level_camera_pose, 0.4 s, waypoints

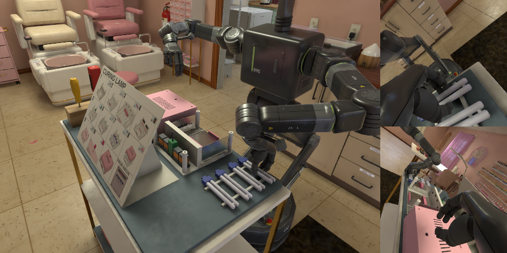R -45 373 1038, 8 91 -41, 18 -42 -89, 14, tips 15 32 125, 24 61 126, 6 61 125, -10 40 66, -21 40 59. L 233 546 617, -11 99 -8, -80 -13 -59, 21, tips 15 -28 124, 24 -64 125, 6 -64 125, -10 -40 61, -21 -39 55. Base. Camera 577, 1 53 85, 100 -2 0
R489593509508591459518458411014t500500500i500500500m500500500r500500500l500500500 L558636404489599492420487441021t500500500i500500500m500500500r500500500l500500500 B500500500

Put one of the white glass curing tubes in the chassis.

L558631405490599491423486438006t502482495i499508497m499508497r500499496l500499497
